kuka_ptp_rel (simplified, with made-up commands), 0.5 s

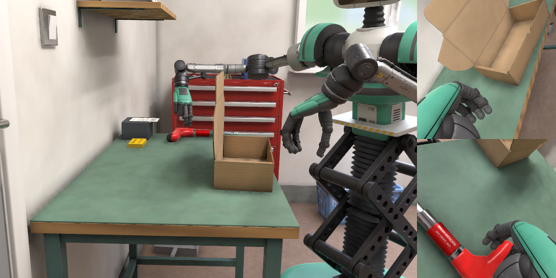R joints 42 71 -23 54 96 -94 -100, 419 -596 855, -4 -17 -98, 28 94 -18, 70, tips 15 5 124, 24 89 126, 6 90 125, -10 40 66, -22 39 60. L joints 48 46 -22 93 83 -90 -44, 523 243 936, 0 1 -100, -34 94 1, 40, tips 15 -19 124, 21 -74 125, 5 -74 125, -12 -75 122, -28 -77 109. Torso joints 234. Base. Camera 1145 887 1152, -48 -85 -22, -87 49 2

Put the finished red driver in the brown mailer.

R: PTP_REL {A1 -0.44, A2 -3.54, A3 -0.87, A4 -4.55, A5 -1.87, A6 2.64, A7 -3.44}
L: GRIP(40.4)
